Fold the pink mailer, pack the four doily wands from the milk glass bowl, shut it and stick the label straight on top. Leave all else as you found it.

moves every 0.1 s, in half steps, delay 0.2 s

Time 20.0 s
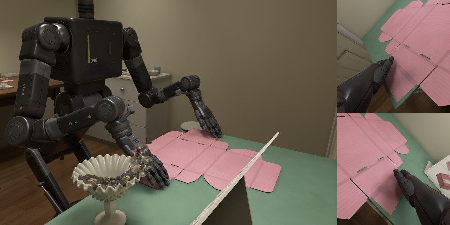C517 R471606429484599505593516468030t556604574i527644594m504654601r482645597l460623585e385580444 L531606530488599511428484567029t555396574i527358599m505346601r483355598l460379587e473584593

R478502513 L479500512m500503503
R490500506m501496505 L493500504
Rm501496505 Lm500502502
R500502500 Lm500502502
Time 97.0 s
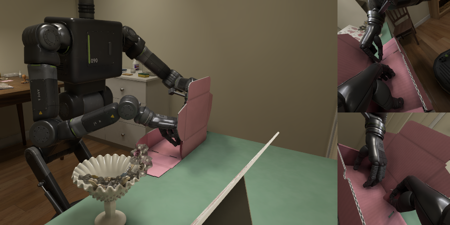C517 R505596469539592505591461513000t514542623i518554626m507544563r490543556l478542551e392588464 L513603502500600500537500593065t516492624i521413625m504412625r488412621l472411609e504561597

R460458445505460492500m500500502
R463450446505470492500m500500501l500500501
R456452454503480493500m500500501 Lt499501500
R430466472503492493500r500500501 Lt499502500
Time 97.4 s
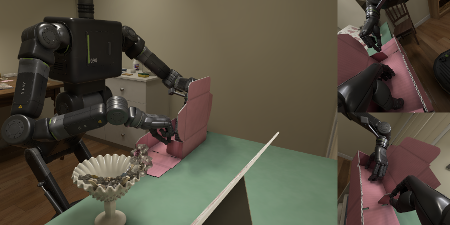C517 R496590461540590518582457537000t514542623i518554626m507544567r490542560l479540554e385578441 L513603501500600499537500593065t515493624i521413625m504413625r488412621l472411609e504561597

R403480491502500496500t501503499
R386494505502506499500i500498499
R388502516502508499500e372468516
R403516528502512496500e381476539
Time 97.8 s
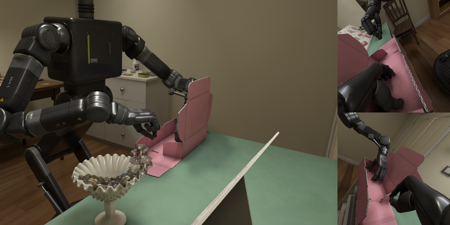C517 R485584457542588521579453540000t514542623i518554626m507544568r490541560l478540555e372571433 L513603501500600500537500593066t515493624i521413625m504413625r488412621l472411609e504561597

R422530538502514496500e396488556 Lm499494502
R449540543502514496500
R474546539501512497500i500497499
R503550528
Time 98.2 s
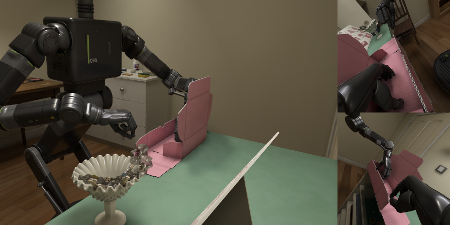C517 R464587462546587518581451533000t514542623i518554626m507544568r490542561l478540555e349566439 L512603501500600499537501593066t515494624i521413625m504413625r488412621l472411609e504561597

R525548518
R540530492499494505500 Lm500494501
R549508473496486509500
R558496465495478515500
